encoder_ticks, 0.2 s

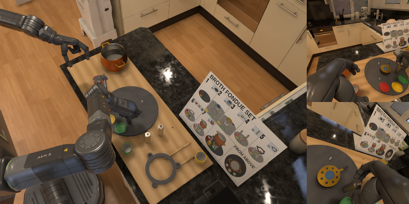R joints 101 24 -116 99 60 -79 112, 520 -117 102, 0 -1 -100, 87 -50 0, 32, tips 15 23 124, 24 70 126, 6 70 125, -10 40 62, -21 39 55. L joints 105 68 -98 124 78 -48 74, 442 169 246, 0 -53 -85, -100 0 0, 66, tips 15 -7 125, 24 -87 126, 6 -87 125, -10 -40 66, -22 -39 59. Torso joints 389. Base. Camera 310 -640 1074, 30 45 -84, 84 -55 0
3198,2318,732,3176,2733,1148,3325,32,15,23,124,24,70,126,6,70,125,-10,40,62,-21,39,55,3242,2825,930,3454,2933,1504,2884,66,15,-7,125,24,-87,126,6,-87,125,-10,-40,66,-22,-39,59,389,0,0,2048

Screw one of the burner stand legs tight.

3220,2414,706,3233,2682,1368,3055,32,15,23,124,24,71,126,6,70,126,-10,40,64,-21,39,58,3243,2825,931,3454,2935,1503,2883,66,15,-6,125,24,-88,126,6,-87,125,-10,-40,66,-21,-39,59,387,0,0,2048
